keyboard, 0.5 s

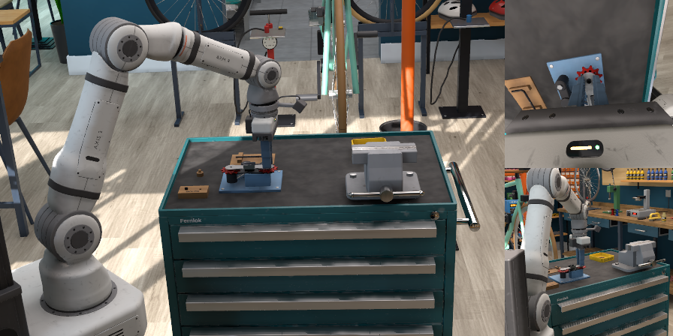R -13 787 1859, 0 100 0, -15 0 -99, 13. Base. Camera 856, -2 40 92, 100 6 0

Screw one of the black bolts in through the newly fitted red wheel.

> e3 x13
